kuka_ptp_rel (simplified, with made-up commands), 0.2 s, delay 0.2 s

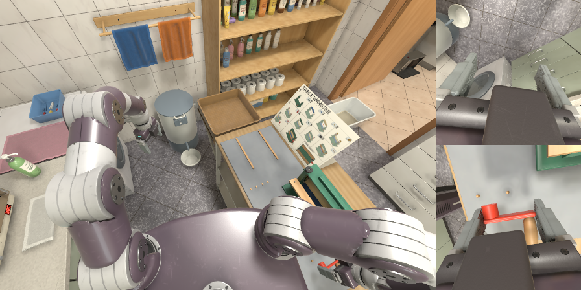R joints 121 55 24 99 21 19 -156, -59 -436 975, 24 18 -95, 25 -96 -11, 77. L joints 0 37 29 71 0 43 -119, 527 189 1131, 1 0 -100, -88 48 -1, 94. Torso joints 946. Base. Camera 8 -14 1810, 55 -10 -83, -18 -98 0

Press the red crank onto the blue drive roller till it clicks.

R: PTP_REL {A1 -3.92, A2 4.30, A3 -3.23, A4 -7.66, A5 2.38, A6 6.02, A7 3.22}
R: GRIP(67.1)
